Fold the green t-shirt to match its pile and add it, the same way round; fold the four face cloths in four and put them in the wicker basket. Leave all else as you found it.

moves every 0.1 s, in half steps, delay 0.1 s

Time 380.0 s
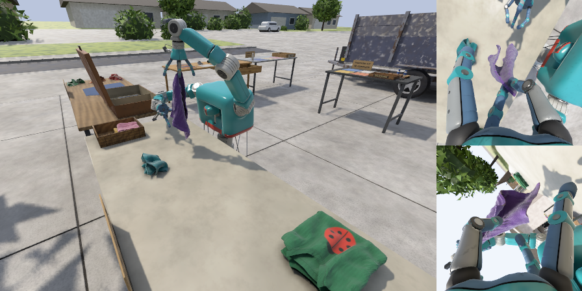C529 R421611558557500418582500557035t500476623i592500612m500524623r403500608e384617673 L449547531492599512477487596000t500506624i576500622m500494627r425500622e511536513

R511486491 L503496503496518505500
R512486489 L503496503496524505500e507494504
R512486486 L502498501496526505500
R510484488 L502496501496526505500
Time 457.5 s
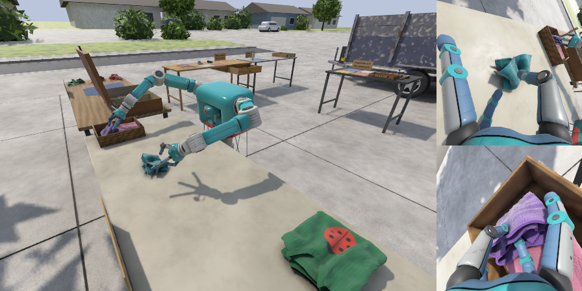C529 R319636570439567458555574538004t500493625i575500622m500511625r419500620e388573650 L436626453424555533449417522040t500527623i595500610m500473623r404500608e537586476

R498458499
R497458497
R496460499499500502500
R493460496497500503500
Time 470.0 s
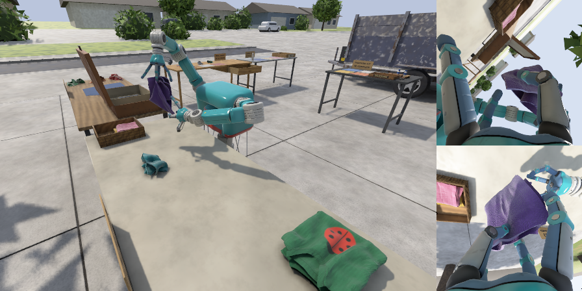C529 R413558551492595470509471405002t500495624i575500622m500511625r417500619e432530634 L434602537427512567433500426040t500527623i595500610m500473623r404500608e540580477

L487494518502502501500
L493494512
L498496506
hold
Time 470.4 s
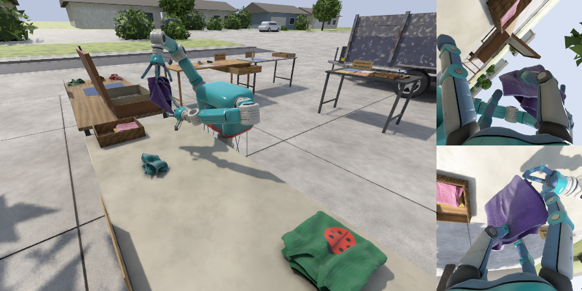C529 R413558551492595470509471405002t500495624i575500622m500511625r417500619e432530634 L431601540427511568432500427040t500527623i595500610m500473623r404500608e536582476

L502498501500502500500
hold
hold
Lt500496500m500505500
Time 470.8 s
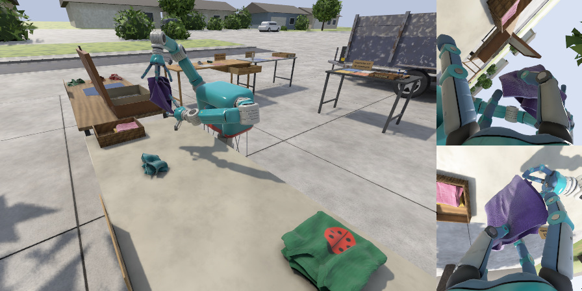C529 R413558551492595470509471405002t500495624i575500622m500511625r417500619e432530634 L431601540428511568431500427040t500527623i595500610m500473623r404500608e535581476

Lt500495500
Lt500495500m500505500
Lt500495500m500506500
Lt500495500m500506500
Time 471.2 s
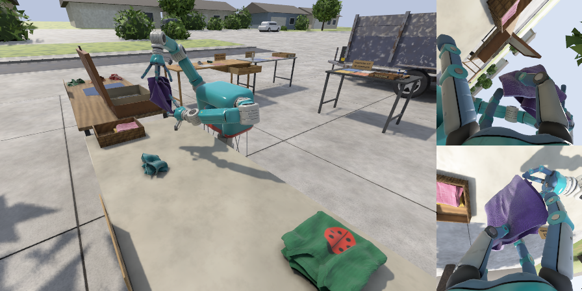C529 R413558551492595470509471405002t500495624i575500622m500511625r417500619e432530634 L431601540428511568431500427030t500522623i595500610m500478623r404500608e535581476

Lt500495500m500506500
Lt500495500m500506500
Lt500495500m500506500
Lt500495500i501500499m500506500
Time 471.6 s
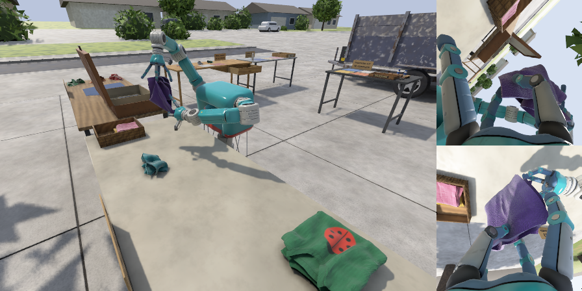C529 R413558551492595470509471405002t500495624i575500622m500511625r417500619e432530634 L431601540428511568431500427018t500516623i595500610m500485624r404500608e535581476

Lt500495500m500506500
Lt500495500m500506499
Lt500495500m500507499
Lt500495500m500506500
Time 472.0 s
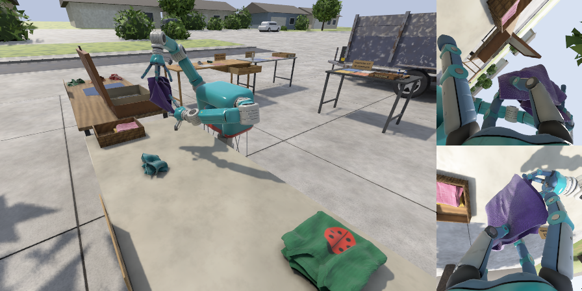C529 R413558551492595470509471405002t500495624i575500622m500511625r417500619e432530634 L431601540428511568431500427005t500509623i595500610m500491623r404500608e535581476

Lt500495500m500506501
Lt500493499m500508501
Lt500492498m500509499
Lt500493496m500511496
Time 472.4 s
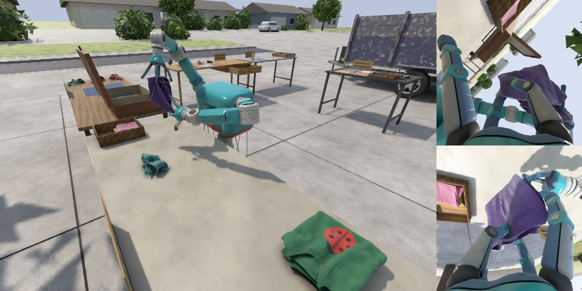C529 R413558551492595470509471405002t500495624i575500622m500511625r417500619e432530634 L431601540428511568431500427002t500508625i595500610m500493628r404500608e535581476

Lt500487492i499500500m500522489r503500503
Lt500481488i497500502m500531482r505500504
Lt500478486i495500504m500533479r505500504
Li496500503r505500504
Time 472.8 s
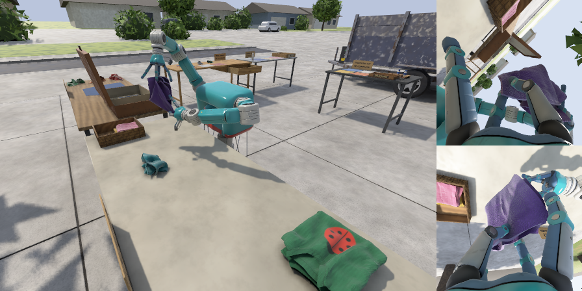C529 R413558551492595470509471405002t500495624i575500622m500511625r417500619e432530634 L431601540428511568431500427000t500508626i590500614m500495627r407500611e535581476

Li497500502r505500504
Li498500501r505500504
Lr506500504
Li501500499r506500504
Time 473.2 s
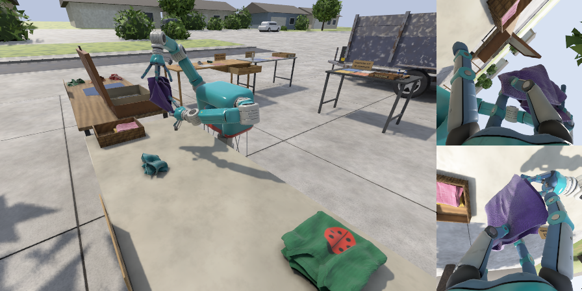C529 R413558551492595470509471405002t500495624i575500622m500511625r417500619e432530634 L431601540428511568431500427000t500509626i583500619m500496627r412500615e535581476

Lr506500504
Li503500498r506500503
hold
hold
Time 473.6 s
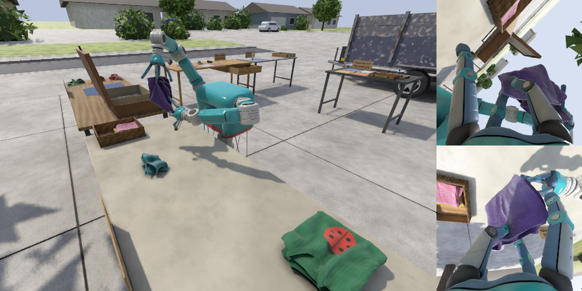C529 R413558551492595470509471405002t500495624i575500622m500511625r417500619e432530634 L431601540428511568431500427000t500509626i581500620m500496627r420500620e535581476

Lr504500502
hold
hold
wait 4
R498502506499494502500 L502494501497500497500
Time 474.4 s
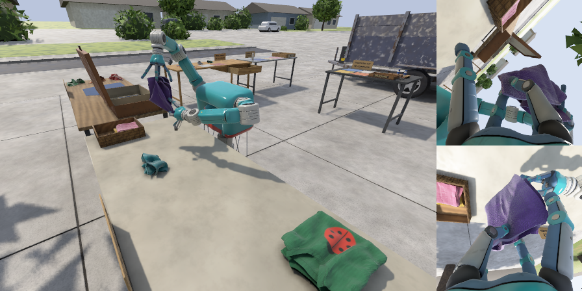C529 R413558551492595470509471405002t500495624i575500622m500511625r417500619e432530634 L431601540428511568431500427000t500509626i582500619m500496627r424500622e535581476

R493510512497486500500 L502490501494500495500
R488516521494480500500 L502488501491500492500
R485524524496474502500 L503486500489500488500
R484526526496470502500 L504484501488500487500
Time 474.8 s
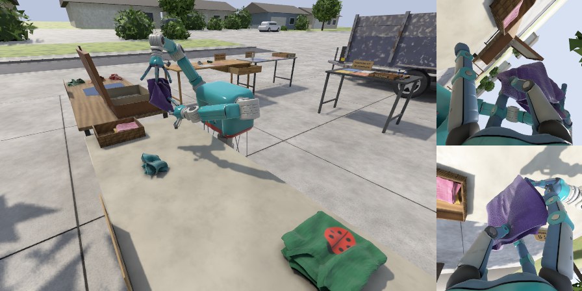C529 R411561554495594467521468407002t500495624i575500622m500511625r417500619e429530639 L431600540429517568431500427000t500509626i582500619m500496627r424500622e535576478

R482526524496470502500 L503484500486500486500
R482524524496472502500 L503484500486500486500
R484524523496472502500 L503484500488500487500e498440530
R488518521496476502500 L503488500491498489500e497452526
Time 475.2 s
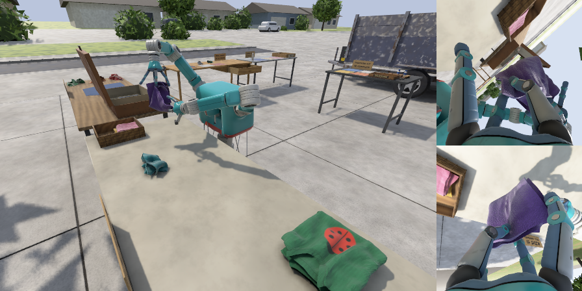C529 R407567559502593464541466415002t500496624i575500622m500511626r417500619e421532647 L432597540431531565431500427000t500509626i582500619m500496627r424500622e535562483

R490514515497484500500 L503490500492500494500
R496504507497492500500 L503494500495500496500
hold
hold
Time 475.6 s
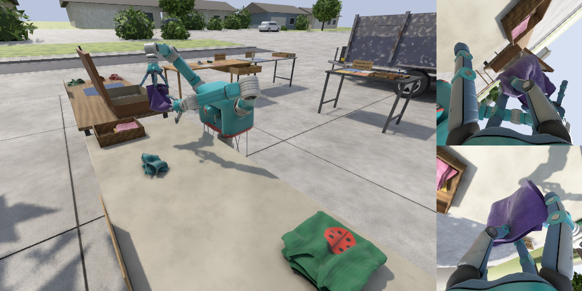C529 R405570561505592462550464421002t500496624i575500622m500511626r417500619e416533652 L432596539432538563432500427000t500509626i583500619m500496627r424500622e535555487

hold
hold
R502498501t500511492i504500499m500478485r496500497
Rt500495498i510500495m500496494r493500495
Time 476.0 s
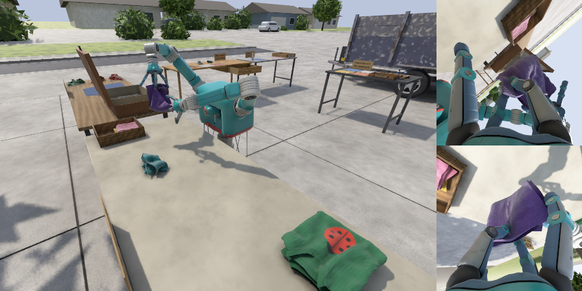C529 R405570561505592462550464421002t500496624i576500621m500511626r417500619e416533652 L432596539432538563432500427000t500509626i583500619m500496627r424500622e535555488

Rt500481499i514500492m500512497r488500491
Rt500479500i515500490m500516498
Rt500481500m500518500
Rt500492500i508500494m500510501
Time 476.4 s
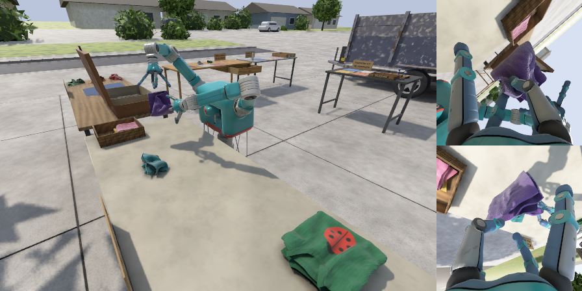C529 R405570561505592462550464421030t500477623i591500613m500521622r407500612e416533652 L432596539432538563432500427000t500509626i583500619m500496627r424500622e535555487

Rt500498500r497500497
Rm500500501r498500498
Rt500501500
Rm500499500r497500498
